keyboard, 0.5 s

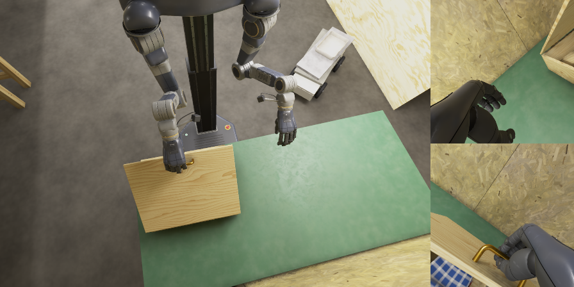R -129 861 266, 4 98 -17, 21 -18 -96, 0, tips 14 44 123, 21 49 124, 3 47 123, -13 47 122, -29 55 110. L 281 948 429, 2 98 -18, -11 18 98, 45, tips 14 -17 125, 21 -77 126, 4 -78 125, -13 -78 122, -28 -80 109. Base. Camera 2060, 0 92 39, 100 0 0

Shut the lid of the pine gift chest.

R> a6 f31 w33 thumb 2 0 -1
